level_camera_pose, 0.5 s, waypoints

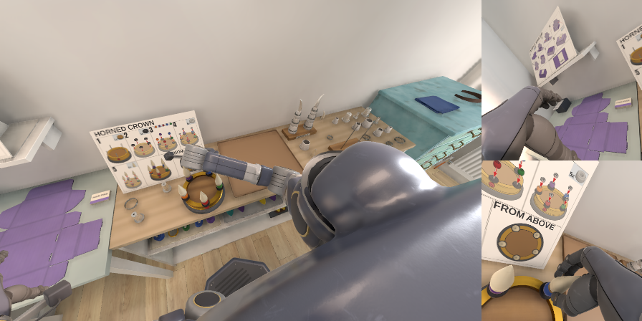R -149 581 423, -1 100 0, 7 0 100, 20, tips 14 29 124, 24 64 125, 5 63 124, -11 43 56, -22 42 51. L -484 433 22, -46 83 33, 67 56 -49, 96, tips 15 12 123, 21 -106 124, 4 -106 125, -13 -107 122, -28 -104 102. Base. Head -37 52. Camera 697, 0 78 62, 100 0 0
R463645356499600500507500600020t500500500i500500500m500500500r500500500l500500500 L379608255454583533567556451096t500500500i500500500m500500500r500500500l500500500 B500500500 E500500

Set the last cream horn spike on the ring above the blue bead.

R463645356500600500519500598028t500495500i500504500m500504501l501500500
